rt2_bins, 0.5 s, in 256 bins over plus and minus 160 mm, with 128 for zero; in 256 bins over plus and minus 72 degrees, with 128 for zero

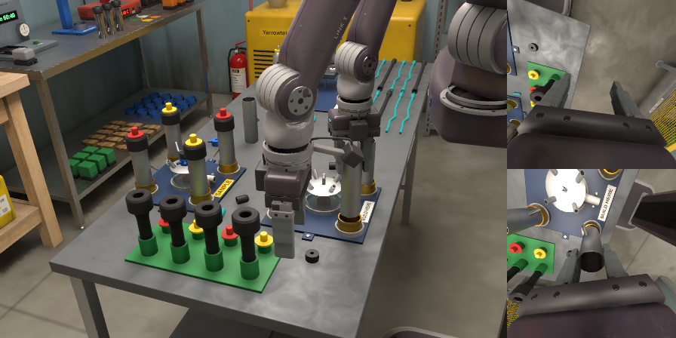R 282 139 173, 0 -1 -100, -90 -45 0, 42. L 305 472 230, 0 0 -100, -11 99 0, 74. Base. Camera 102 1049 681, 36 -80 -48, -92 -38 -6

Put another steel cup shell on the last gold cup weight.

0 128 128 115 128 128 127 156 128 128 128 128 128 128 54 128 128 128
